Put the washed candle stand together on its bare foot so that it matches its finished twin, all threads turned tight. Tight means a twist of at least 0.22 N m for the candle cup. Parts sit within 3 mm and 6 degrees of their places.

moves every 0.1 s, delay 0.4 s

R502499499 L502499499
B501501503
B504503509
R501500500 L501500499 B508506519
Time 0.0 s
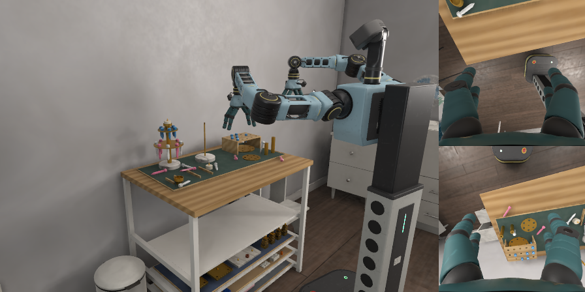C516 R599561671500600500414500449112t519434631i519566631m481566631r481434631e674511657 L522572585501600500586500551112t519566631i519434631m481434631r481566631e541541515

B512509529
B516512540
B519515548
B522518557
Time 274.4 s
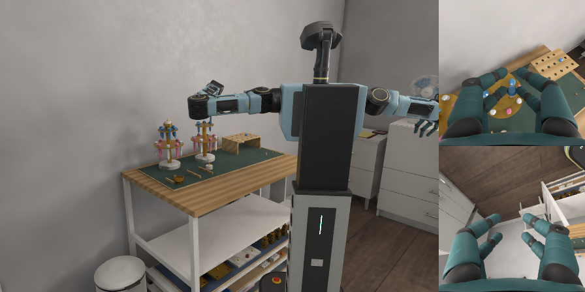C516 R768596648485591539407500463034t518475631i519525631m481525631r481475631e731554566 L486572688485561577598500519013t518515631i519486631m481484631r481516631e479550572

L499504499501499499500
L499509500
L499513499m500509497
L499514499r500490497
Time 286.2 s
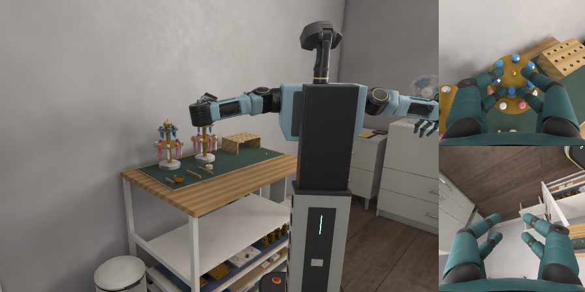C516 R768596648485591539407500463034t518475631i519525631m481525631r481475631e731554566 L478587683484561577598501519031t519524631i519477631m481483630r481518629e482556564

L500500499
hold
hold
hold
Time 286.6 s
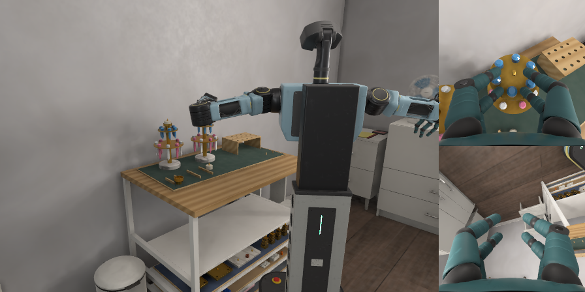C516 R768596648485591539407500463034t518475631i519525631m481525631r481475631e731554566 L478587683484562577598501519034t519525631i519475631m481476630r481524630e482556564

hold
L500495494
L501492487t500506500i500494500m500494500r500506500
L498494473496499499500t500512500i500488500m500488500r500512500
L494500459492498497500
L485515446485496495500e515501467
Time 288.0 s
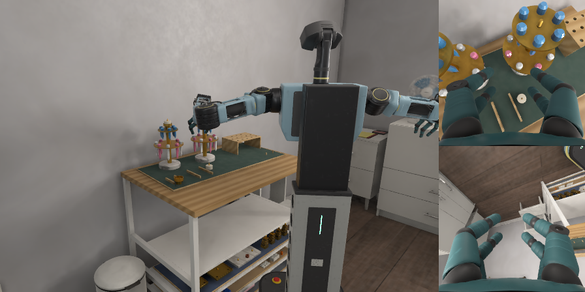C516 R768596648485591539407500463034t518475631i519525631m481525631r481475631e731554566 L470598653485582556596498528057t518537631i519464631m481464631r481536631e490554547

L473546425476493491500
L474544426477493492500
L477540429479494493500e500492499
L482531441483495495500e499495501
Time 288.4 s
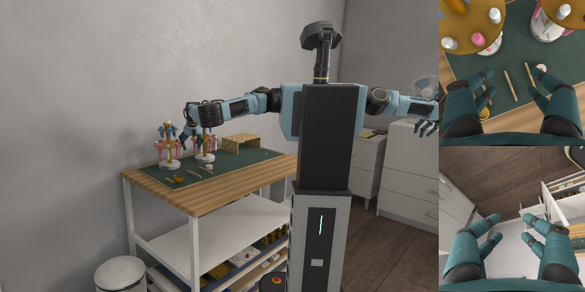C516 R768596648485591539407500463034t518475631i519525631m481525631r481475631e731554566 L461614631491594531594498535057t518537631i519463631m481464631r481536631e493552543

L487522456488496497500e498494502
L492513473e498494502
L496507486496499499500
hold
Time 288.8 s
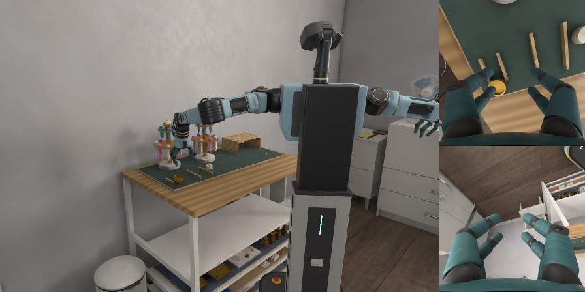C516 R768596648485591539407500463034t518475631i519525631m481525631r481475631e731554566 L452628606499600507591498542057t518537631i519463631m481463631r481536631e493549542

hold
hold
hold
hold
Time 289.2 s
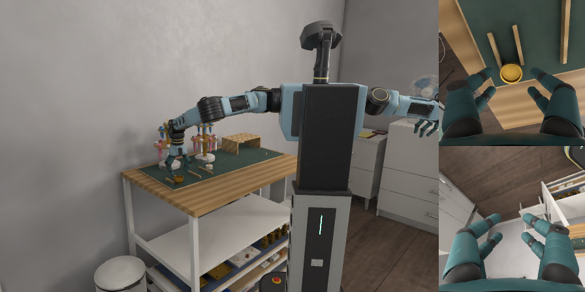C516 R768596648485591539407500463034t518475631i519525631m481525631r481475631e731554566 L451631599500600500590500544057t518537631i519463631m481463631r481536631e492548542

L500500501
hold
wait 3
L500505500
L500510500
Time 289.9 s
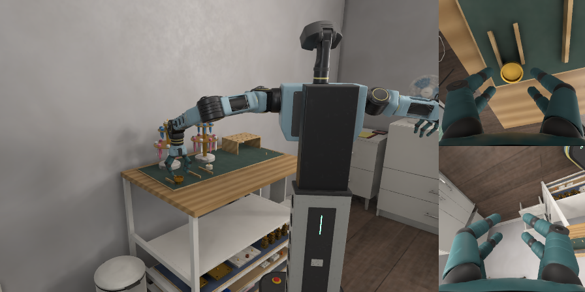C516 R768596648485591539407500463034t518475631i519525631m481525631r481475631e731554566 L451631599500600500590500544057t518537631i519463631m481463631r481536631e492548542

L500516500500499501500
L500520500
L499520500
L499517500
L499511500
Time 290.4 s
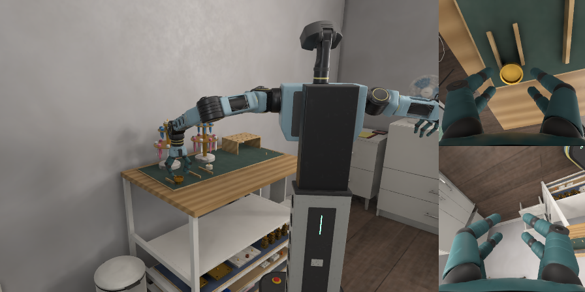C516 R768596648485591539407500463034t518475631i519525631m481525631r481475631e731554566 L451634599500600500590500544057t518537631i519463631m481463631r481536631e492548543

hold
hold
Lt500494500i500506500m500506500r500494500
Lt500488500i500512500m500512500r500488500
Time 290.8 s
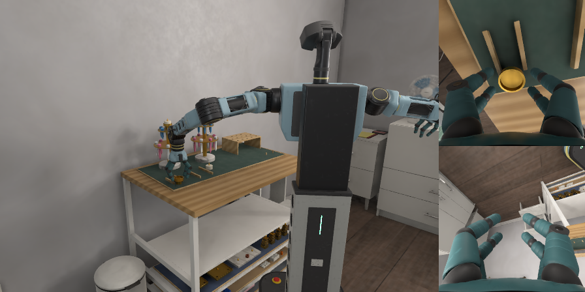C516 R768596648485591539407500463034t518475631i519525631m481525631r481475631e731554566 L450639600500600500590500545057t518537631i519463631m481463631r481536631e491550545

Lt500488500i500512500m500512500r500488500
Lt500489500i500511500m500511500r500489500
Lt500494498i500510498m500510498r500490498
Lt500496500i500504500m500504500r500496500
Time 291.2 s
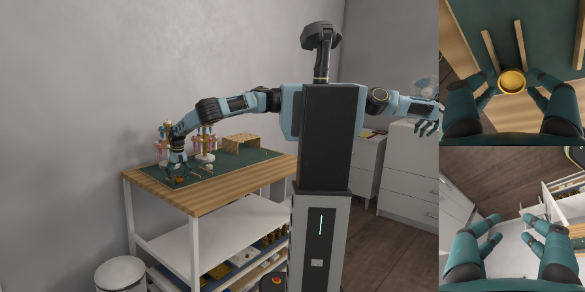C516 R768596648485591539407500463034t518475631i519525631m481525631r481475631e731554566 L451640600499600500590501545048t519532631i519468631m481468631r481532631e491550545

Lt500494498i500509497m500510497r500491497
Lt500486496i500519493m500520493r500480493
Lt500482493i500527488m500528488r500472488
Lt500484494i500524490m500525490r500475490
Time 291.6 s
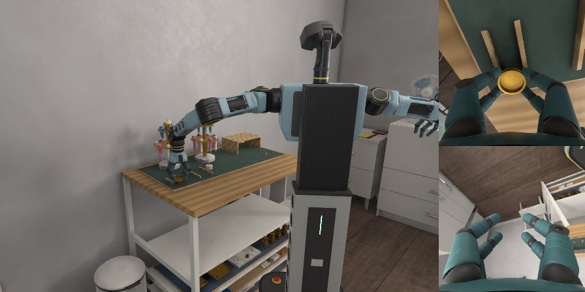C516 R768596648485591539407500463034t518475631i519525631m481525631r481475631e731554566 L450640600499600500590501545030t519523631i519477631m481476631r481524631e491550545

Lt500486495i500522491m500522491r500478491
Lt499488496i500520492m500521492r500479492
Lt499489497i500520493m500520493r500480493
Li500519493m500519493r500481493
hold
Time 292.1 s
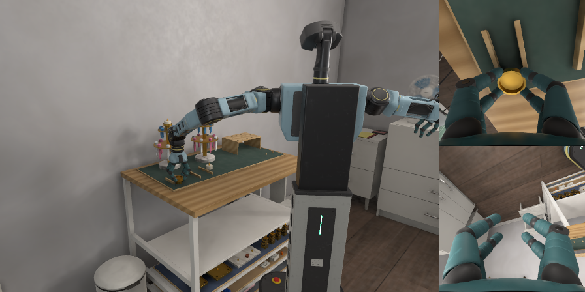C516 R768596648485591539407500463034t518475631i519525631m481525631r481475631e731554566 L450640600499600500590501545025t519520630i519479630m481478630r481521630e491550545

L500498500t499490497i500518494m500518494r500482494
L501492501i500517494
L501483505500499499500m500517494r500483494
L504470518499496499500i500516495
L508458534499492498500t499491497e492494511
L512450551499488498500
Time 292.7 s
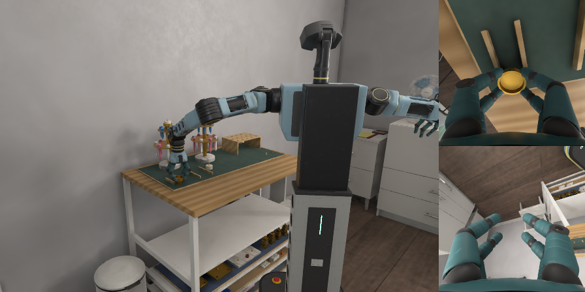C516 R768596648485591539407500463034t518475631i519525631m481525631r481475631e731554566 L450640600499600500590501545025t519520630i519479630m481478630r481522630e491550545

L515446561499486497500
L517444566499485497500
L518444568500484498500e480498539
L519444569500484498500
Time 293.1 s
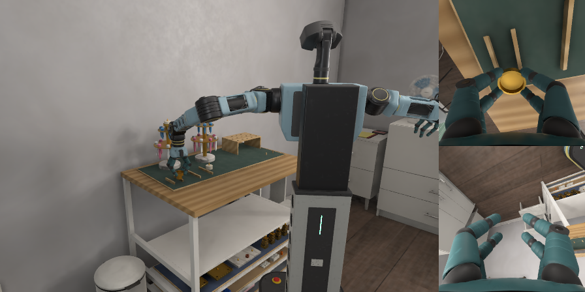C516 R768596648485591539407500463034t518475631i519525631m481525631r481475631e731554566 L452628608501600499586500550026t519521630i519479630m481478630r481522630e489547547

L518444570501483498500
L518445571501482498500
L517447572501482498500
L518449573501481499500
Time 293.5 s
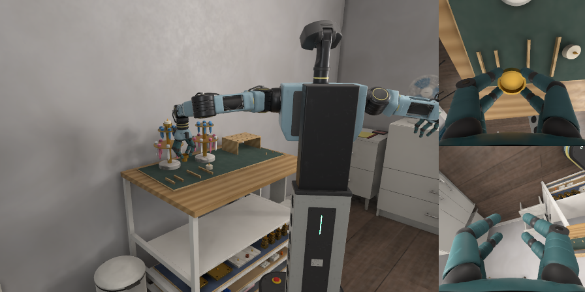C516 R768596648485591539407500463034t518475631i519525631m481525631r481475631e731554566 L458611628503600499577498564026t519521630i519479630m481478630r481522630e483546558

L520451574501481499500
L523455575501481501500
L526459575501481502500
L529469573500481503500
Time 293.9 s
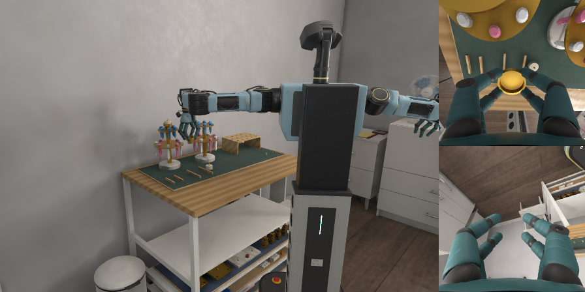C516 R768596648485591539407500463034t518475631i519525631m481525631r481475631e731554566 L462596648505600500565496576026t519521630i519479630m481478630r481522630e478545576

L530480569500482504500
L526491556499485504500
L520499541499489503500e518493542
L512501523e511495524
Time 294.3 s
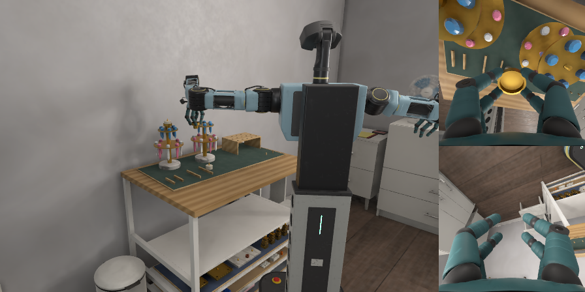C516 R768596649485591539407500463034t518475631i519525631m481525631r481475631e731554566 L470582674504600501546497589026t519521630i519479630m481478630r481522630e479543599

hold
hold
L500500500501500501500
hold
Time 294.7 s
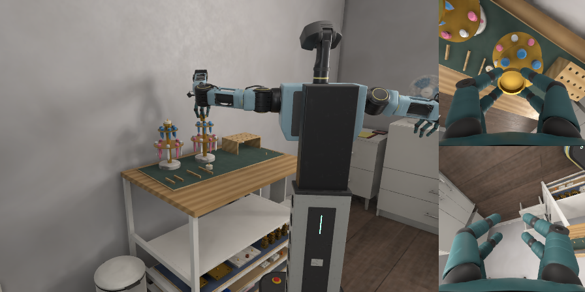C516 R768597649485591539407500463034t518475631i519525631m481525631r481475631e731554565 L477580689501600500534500594026t519521630i519479630m481478630r481522630e485541615

hold
L499504500
L499508499
L499511499
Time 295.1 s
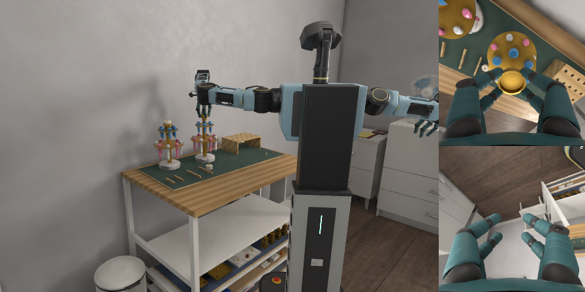C516 R768596648485591539407500463034t518475631i519525631m481525631r481475631e731554565 L478580690500600500533500595026t519521630i519479630m481478630r481522630e485541616

L499511499
hold
hold
Li501516495m501517494r501483494
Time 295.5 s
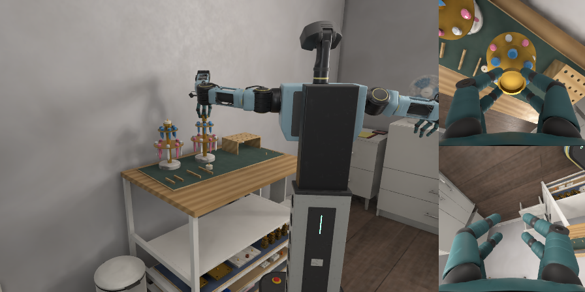C516 R768597648485591539407500463034t518475631i519525631m481525631r481475631e731554565 L478581691500600500533500595026t519521630i519479630m481478630r481522630e485541616

hold
Li501516495m501517494r501483494
Li501516495m501517495r501483494
Li501516495m501517495r501483494
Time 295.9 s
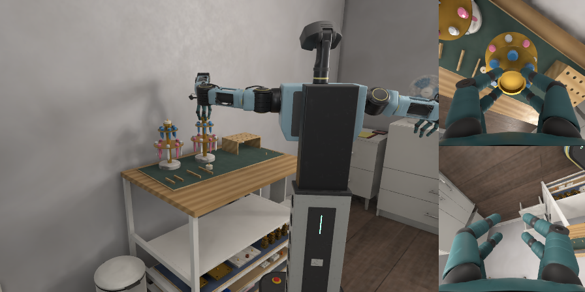C516 R768596648485591539407500463034t518475631i519525631m481525631r481475631e731554565 L478584691500600500533500595026t519521630i519479630m481478630r481522630e485542615

Li501516495m501517494r501483494
Lt499491498i501516495m501517494r501483494
L500499498t499492498i501515495m501516494r501484494
Li501515495m501516494r501484494
Li501514495m501516494r501484494
Li501514496m501515495r501485495
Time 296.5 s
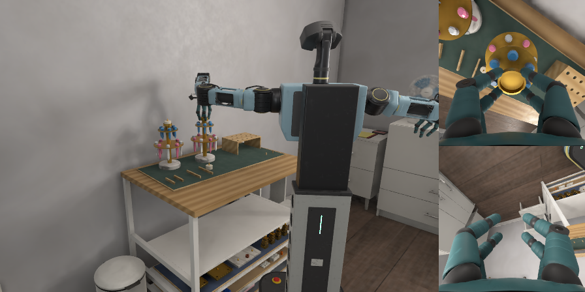C516 R768596648485591539407500463034t518475631i519525631m481525631r481475631e731554565 L478584691500600500533500595026t519521630i519479630m481478630r481522630e485542615

Li502514496m501515495r501485495
Lt499492498i502514496m502515495r502485495
Li502514496m502515495r502485495
L499500499i502513496m502514495r502486495
L499501499i502513496m502514495r502486495
L500502499t499493498i502513496m502514496r502486496
L500502499i502513496m502514496r502486496
L500502499499512500500i502512496m502514496r502486496
L500501498499533500500i502512496m502514495r502486495
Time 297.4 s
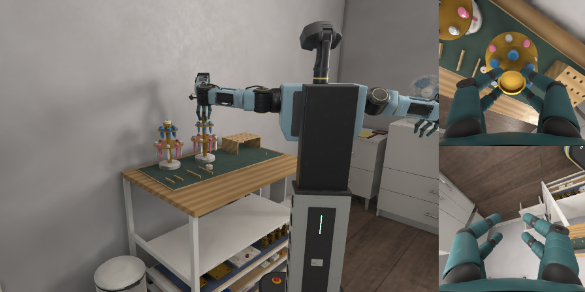C516 R768596648485591539407500463034t518475631i519525631m481525631r481475631e731554565 L477584691500600500533500595026t519521631i519479631m481478630r481522630e485542615

L500501498500554501500i502512496m502514495r502486495
L500501498500567500500i502512496m502513496r502486495
L499501498500573500500i502513496m502514496r502485495
L499500498500575500500t499492498i502513496m502514496r502485495
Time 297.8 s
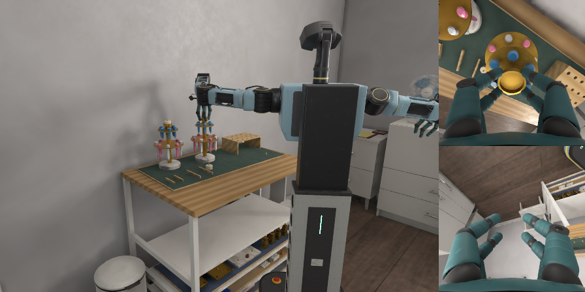C516 R768596648485591539407500463034t518475631i519525631m481525631r481475631e731554565 L478584691500600500537500593026t519521631i519479631m481478630r481522631e485542615

L499500498500575500500i502513495m502515495r502485494e501497500
L500501498500575500500i502513496m502515495r502484495
L499500498499575500500i502513496m502515495r502485495
L499500498499575500500i502514495m502515495r502485495
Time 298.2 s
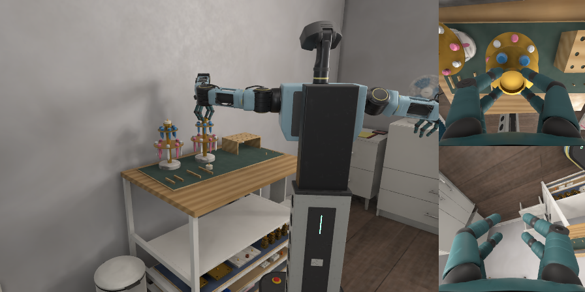C516 R768597648485591539407500463034t518475631i519525631m481525631r481475631e731554565 L478585691500600500588500548026t519522631i519479631m481478630r481522630e485542615

L499501498499576500500i502514495m502515495r502485495
L499501498500576500500i502514495m502515495r502485495
L499501498500576500500i502514496m502515495r502485495
L499500498500575500500i502514496m502515495r502484495
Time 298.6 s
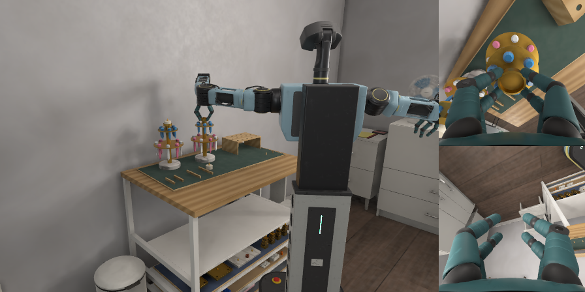C516 R768597648485591539407500463034t518475631i519525631m481525631r481475631e731554565 L478585691500600500595500470026t519521631i519479631m481478630r481522630e485542615

L499501498499575500500i502514496m502515495r502485495
L499501498499575500500i502514495m502515495r502485495e501498501
L499501499499575500500i502514495m502515495r502485495
L499500499500575500500i502514495m502515495r502485495
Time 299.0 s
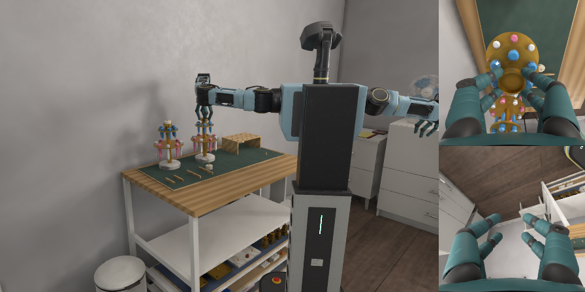C516 R768597648485591539407500463034t518475631i519525631m481525631r481475631e731554565 L478585691500600500534501406026t519521631i519479631m481478630r481522630e485542615

L499501499500575500500i502513495m502515495r502485495
L499501499500575500500i502513496m502515495r502485495
L499501499500576501500i502513496m502515495r502485495
L499501499500576501500i502514496m502515495r502485495
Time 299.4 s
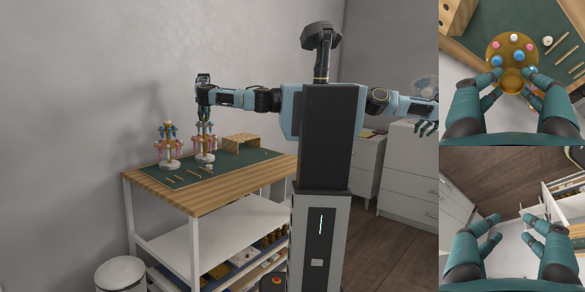C516 R768597648485591539407500463034t518475631i519525631m481525631r481475631e731554565 L478585691500600500466500406026t519521631i519479630m481478630r481522630e485542615

L499501499500576501500i502514496m502515495r502485495e501498500
L499500499499575500500i502514496m502515495r502485495
L499500499499575500500i502514496m502515495r502485495
L499501499499575500500i502514496m502515495r502485495
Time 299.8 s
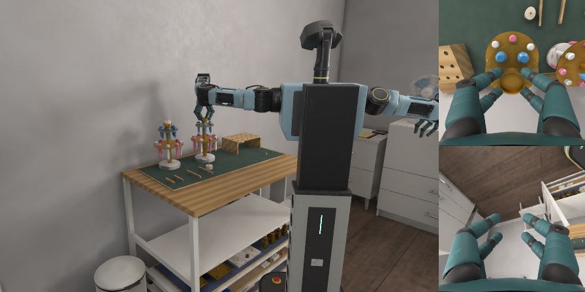C516 R768597648485591539407500463034t518475631i519525631m481525631r481475631e731554565 L478585691500600500408500460026t519521631i519479630m481478630r481522630e485542615

L499501499500575500500t500496499i501507498m501508498r501492498
L499501499500575500500t500499500i500500499m500501500r500501500
L499501499500563500500t500502500i500498500m500498500r500502500
L499501499500542500500t500504500i500496500m500496500r500504500
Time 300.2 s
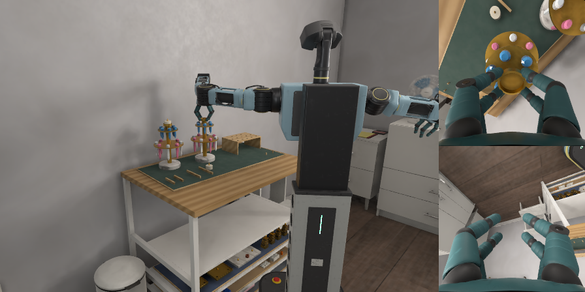C516 R768597648485591539407500463034t518475631i519525631m481525631r481475631e731554565 L478585691500600500412500548026t519521631i519479630m481478630r481522630e485542615

Lt500510500i500491500m500491500r500509500
Lt500511500i500491500m500490500r500510500
Lt500507500m500494500r500506500
Lt500502500
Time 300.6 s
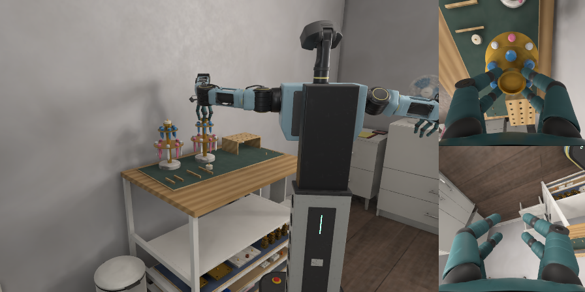C516 R768597648485591539407500463034t518475631i519525631m481525631r481475631e731554565 L478585691500600499459500591030t519523631i519477630m481476631r481524631e485542616

hold
L500499499
L500499498
L501499498501488500500
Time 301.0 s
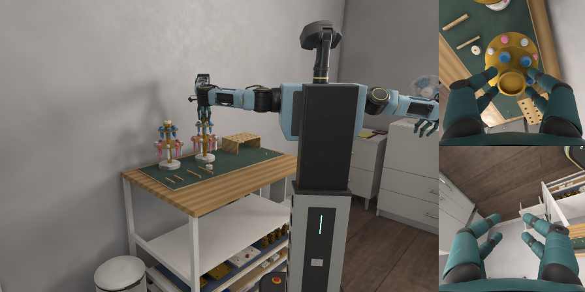C516 R768596648485591539407500463034t518475631i519525631m481525631r481475631e731554565 L477585691500600500470500595048t519533631i519469630m481468631r481533631e485542615

L501499498501467500500e500497499
L500499499501446500500
L500499499500432500500
L499499499500426500500
L500500499500425500500
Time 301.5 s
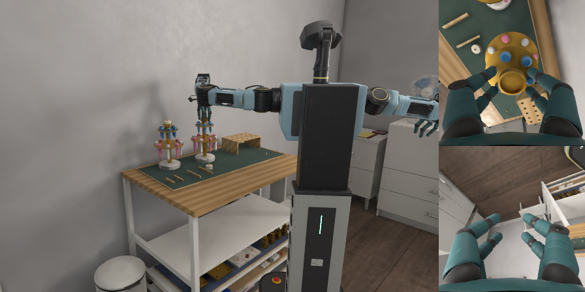C516 R768596648485591539407500463034t518475631i519525631m481525631r481475631e731554565 L478585690500600500454500589048t519532631i519468630m481468631r481533631e485542615

L500500499500424500500
L500500499500424500500
L500500499501424500500e501498500
L499499499501424500500
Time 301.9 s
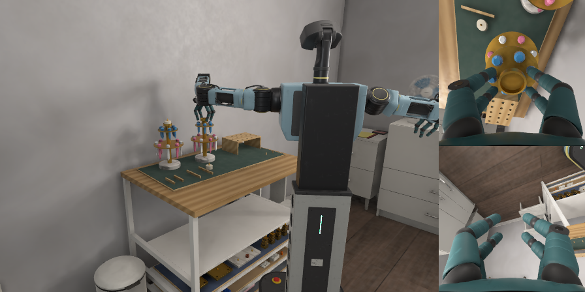C516 R768597648485591539407500463034t518475631i519525631m481525631r481475631e731554565 L478585690499600500408500540048t519532631i519468630m481468631r481533631e485542615

L499499499501424500500
L499500498501424499500
L500500499501424499500
L500500499501424499500
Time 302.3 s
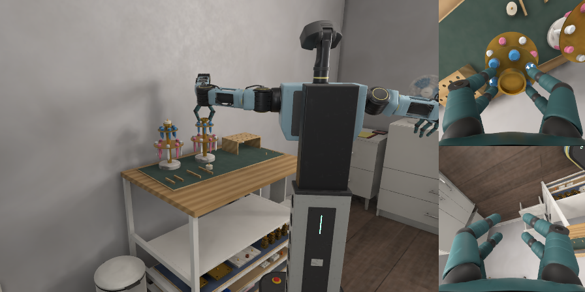C516 R768596648485591539407500463034t518475631i519525631m481525631r481475631e731554565 L478585691499600500408499461048t519532631i519468630m481468631r481533631e485542615

L500499499500424500500
Re501499501 L500499499500425500500e501498501
L500500499500425500500
L499500499501424500500
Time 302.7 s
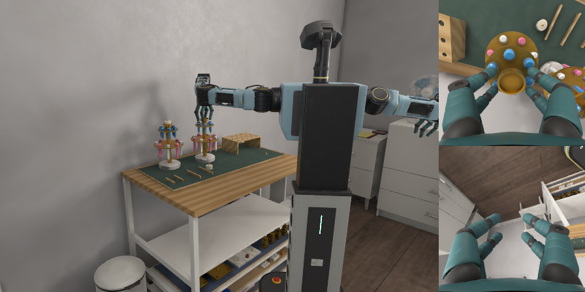C516 R768596648485591539407500463034t518475631i519525631m481525631r481475631e731554565 L478585690500600500475500403048t519532631i519468630m481468631r481533631e485542615

L499500498501424500500
L499499498501424500500
L500500498501424500500
L500499499501424500500
